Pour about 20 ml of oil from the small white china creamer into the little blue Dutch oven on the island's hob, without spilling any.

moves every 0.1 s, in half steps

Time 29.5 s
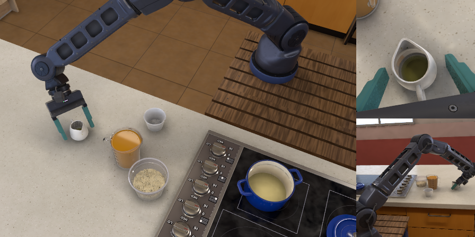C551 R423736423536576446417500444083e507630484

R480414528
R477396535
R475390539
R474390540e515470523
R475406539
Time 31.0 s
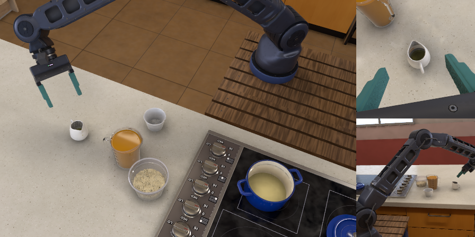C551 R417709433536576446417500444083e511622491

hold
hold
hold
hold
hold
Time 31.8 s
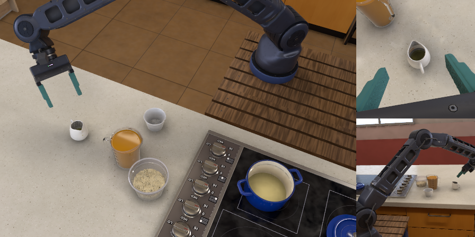C551 R417709433536576446417500444083e511623491

done
